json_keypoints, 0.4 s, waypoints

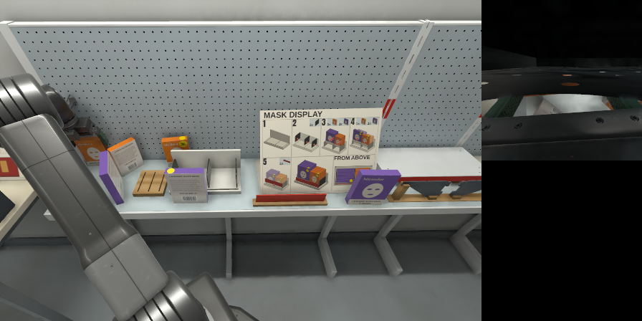R 796 15 117, 27 -16 -95, -50 -87 1, 110. Base. Head -36 42. Camera -100 -49 653, 60 -43 -67, -59 -81 0
{"arm": {"points": [763.9, 34.0, 230.8, 828.5, 70.8, 116.5, 763.7, -41.5, 117.2]}, "base": [0.0, 0.0, 0.000], "head": [-0.629, 0.739]}

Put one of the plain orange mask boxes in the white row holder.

{"arm": {"points": [764.2, 33.6, 231.0, 819.3, 53.8, 116.8, 773.6, -25.3, 117.3]}, "base": [0.0, -0.1, 0.000]}
